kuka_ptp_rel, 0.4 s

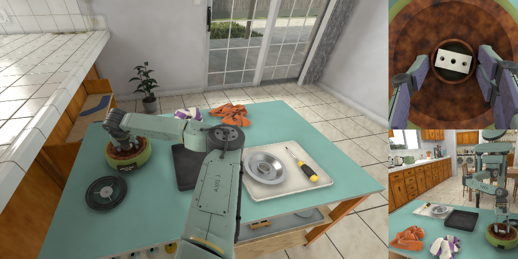R joints 45 89 -93 97 -114 69 53, 871 39 75, 47 3 -88, 6 -100 0, 61. Torso joints 608. Base. Head -22 40. Camera 235 -32 642, 71 -29 -64, -37 -93 0

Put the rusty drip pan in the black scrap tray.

PTP_REL {A1 -0.02, A2 -0.03, A3 -0.02, A4 -0.05, A5 -0.01, A6 -0.02, A7 -0.02}
GRIP(44.3)
